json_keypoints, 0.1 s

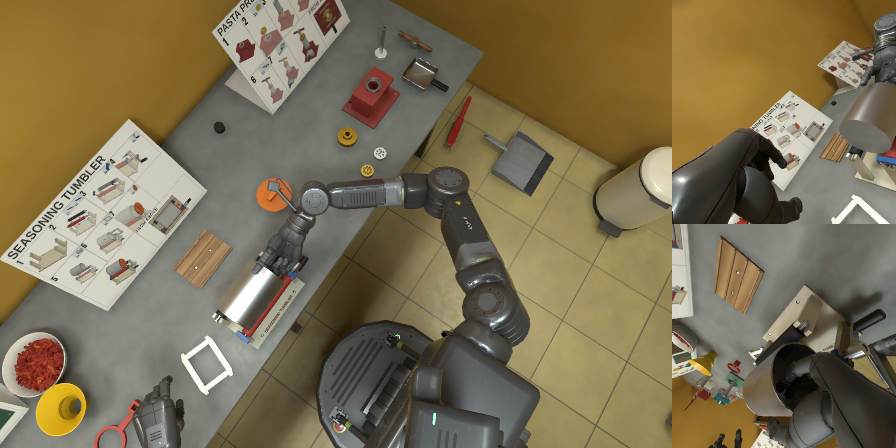R 480 -44 182, 1 99 16, 0 16 -99, 33, tips 15 23 125, 23 70 125, 6 70 126, -10 40 66, -22 39 59. L 451 255 240, 38 -26 -89, -74 50 -46, 25, tips 15 -19 124, 15 -75 125, 6 -44 74, -10 -40 66, -21 -39 60. Base. Camera 213 5 1225, 17 -23 -96, -82 -58 -1
{"right": {"points": [478.8, -162.8, 162.4, 479.9, -48.7, 207.9, 479.8, -40.1, 156.0], "thumb": [15.0, 22.7, 124.7], "index": [23.4, 70.3, 125.3], "middle": [6.0, 70.4, 125.7], "ring": [-9.9, 40.2, 65.7], "little": [-21.5, 38.7, 59.5]}, "left": {"points": [405.7, 286.7, 346.7, 434.9, 266.7, 229.9, 468.0, 244.3, 250.6], "thumb": [15.0, -19.2, 124.3], "index": [15.1, -74.6, 125.4], "middle": [6.4, -43.8, 73.8], "ring": [-9.9, -40.2, 66.4], "little": [-21.0, -39.4, 60.0]}, "base": [0.0, 0.0, 0.000]}

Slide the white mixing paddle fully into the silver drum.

{"right": {"points": [478.6, -166.3, 162.6, 479.7, -52.1, 208.1, 479.6, -43.6, 156.2], "thumb": [15.1, 22.9, 123.8], "index": [23.4, 69.7, 125.3], "middle": [6.0, 70.3, 125.8], "ring": [-9.9, 40.5, 65.5], "little": [-21.0, 38.8, 58.9]}, "left": {"points": [405.6, 286.7, 346.7, 434.7, 266.7, 229.8, 468.0, 244.2, 250.7], "thumb": [15.2, -19.4, 124.1], "index": [15.0, -74.7, 125.4], "middle": [5.6, -43.9, 74.0], "ring": [-9.9, -40.2, 66.6], "little": [-20.7, -39.5, 60.1]}}
